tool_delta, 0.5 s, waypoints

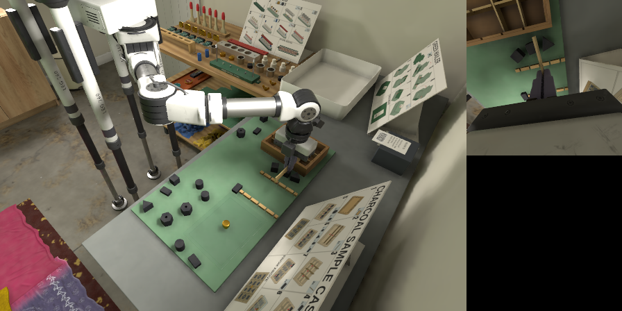R 184 622 551, -1 100 -2, 74 0 -67, 2. Base. Camera 1526, 1 72 69, 100 -2 0

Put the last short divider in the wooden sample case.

R646398512501495503498 B500500500
